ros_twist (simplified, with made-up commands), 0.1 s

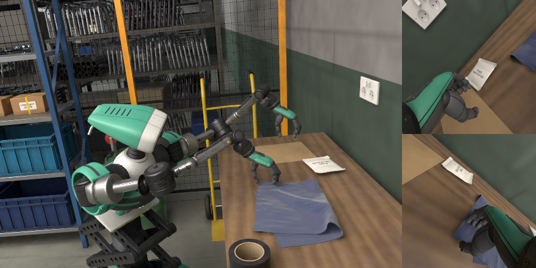R 575 278 23, 2 1 -100, 83 56 2, 47, tips 15 16 124, 21 78 126, 4 79 125, -12 79 122, -28 81 109. L 560 515 137, -1 1 -100, -92 -39 0, 48, tips 15 -16 124, 21 -79 125, 4 -79 125, -12 -79 122, -28 -81 109. Camera 1200 -800 642, -62 72 -31, 77 63 -10

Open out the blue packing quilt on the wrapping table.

right_twist: {linear: {x: 0.003, y: 0.000, z: -0.003}, angular: {x: 0.00, y: 0.00, z: 0.00}}
right_gripper: {position: 0.048}
right_thumb: {thumb_x: 0.000, thumb_y: 0.000, thumb_z: 0.000}
right_index: {index_x: 0.000, index_y: 0.000, index_z: 0.000}
right_middle: {middle_x: 0.000, middle_y: 0.000, middle_z: 0.000}
right_ring: {ring_x: 0.000, ring_y: 0.000, ring_z: 0.000}
right_little: {little_x: 0.000, little_y: 0.000, little_z: 0.000}
left_twist: {linear: {x: 0.001, y: 0.000, z: 0.000}, angular: {x: 0.00, y: 0.00, z: 0.00}}
left_gripper: {position: 0.048}
left_thumb: {thumb_x: 0.000, thumb_y: 0.000, thumb_z: 0.000}
left_index: {index_x: 0.000, index_y: 0.000, index_z: 0.000}
left_middle: {middle_x: 0.000, middle_y: 0.000, middle_z: 0.000}
left_ring: {ring_x: 0.000, ring_y: 0.000, ring_z: 0.000}
left_little: {little_x: 0.000, little_y: 0.000, little_z: 0.000}
